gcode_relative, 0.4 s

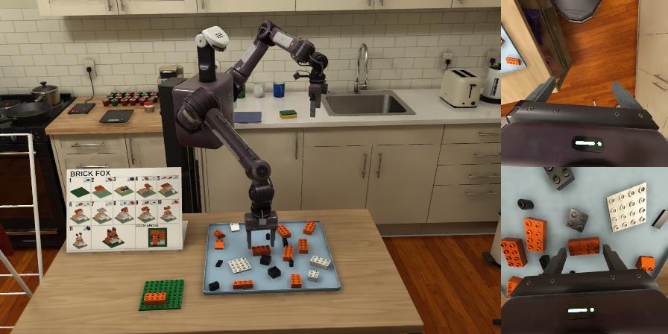R 428 -466 44, -1 0 -100, -90 -44 1, 70. L 498 118 355, 0 0 -100, 0 100 0, 110. Base. Camera 813 -1708 993, -29 85 -44, 95 31 -2

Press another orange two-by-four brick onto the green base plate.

T1 G91 G1 X-0.4 Y0.4 Z-5.8
